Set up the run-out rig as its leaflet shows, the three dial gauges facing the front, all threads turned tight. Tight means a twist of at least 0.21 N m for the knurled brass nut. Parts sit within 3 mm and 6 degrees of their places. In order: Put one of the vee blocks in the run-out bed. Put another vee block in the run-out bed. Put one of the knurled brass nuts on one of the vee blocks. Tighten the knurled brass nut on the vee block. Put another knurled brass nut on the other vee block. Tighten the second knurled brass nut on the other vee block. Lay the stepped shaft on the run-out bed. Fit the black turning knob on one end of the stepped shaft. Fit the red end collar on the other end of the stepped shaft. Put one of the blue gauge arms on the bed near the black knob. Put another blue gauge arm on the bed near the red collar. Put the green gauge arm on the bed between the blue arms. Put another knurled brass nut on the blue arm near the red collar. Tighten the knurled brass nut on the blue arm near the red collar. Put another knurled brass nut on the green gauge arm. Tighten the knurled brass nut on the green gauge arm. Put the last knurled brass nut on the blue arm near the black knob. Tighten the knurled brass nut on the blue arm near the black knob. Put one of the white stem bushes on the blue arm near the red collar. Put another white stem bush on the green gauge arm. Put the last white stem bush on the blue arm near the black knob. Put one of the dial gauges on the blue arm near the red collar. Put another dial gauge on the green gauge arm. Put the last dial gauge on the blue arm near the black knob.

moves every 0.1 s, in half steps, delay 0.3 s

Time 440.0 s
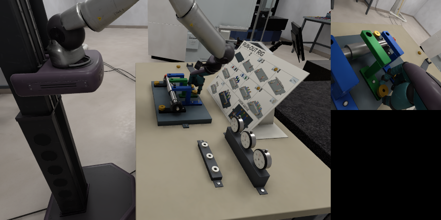C533 R539601451500600499446500584005t505533624i526563625m507544577r490541568l479539562e492492409

Rt511518494
Ri499482494
Rt501498499i497501499
Rt500495499i499504499
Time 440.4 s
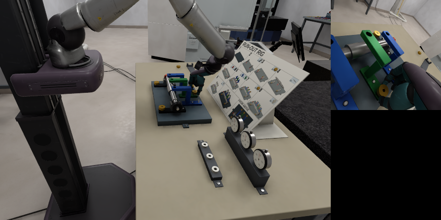C533 R539601451500600499446500584010t513530625i518566625m507544577r490541568l479539562e492492409

Rt498495500i500505500
Rt494497500i505502500
Rt488501500i511498500
Rt485506500i515494500
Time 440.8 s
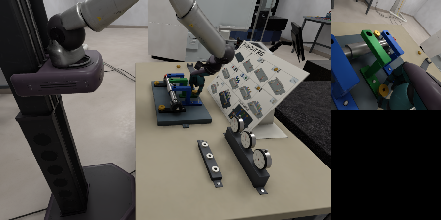C533 R539601451500600499446500584015t515527624i515569625m507544577r490541568l479539562e492492409

Rt487508500i512493500
Rt496510500i504491499
Rt507514499i496487497
Rt514517497i492483495
